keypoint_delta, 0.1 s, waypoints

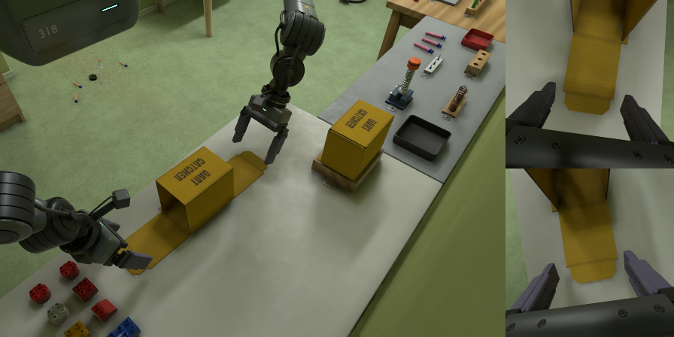R -220 690 390, 31 88 35, 74 0 -67, 94. L 29 689 663, -32 88 -34, -74 -1 67, 94. Base. Camera 742, 3 76 66, 100 -4 0

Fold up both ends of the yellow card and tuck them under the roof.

R500526499500500502500500502 L500526501499500497501500499 B500500500
